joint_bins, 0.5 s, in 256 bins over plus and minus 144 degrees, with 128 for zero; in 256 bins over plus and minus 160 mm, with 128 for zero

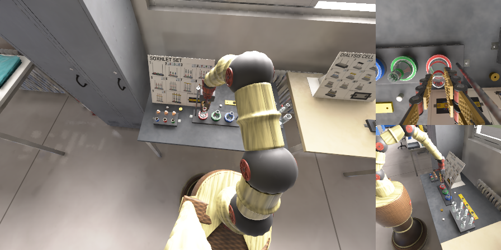R joints -25 30 33 83 0 34 14, 578 253 859, 0 0 -100, -19 98 0, 23. Torso joints 268. Base. Camera 37 213 1736, 40 12 -91, 29 -96 0

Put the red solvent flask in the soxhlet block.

128 129 128 128 128 127 128 36 128 128 128 128
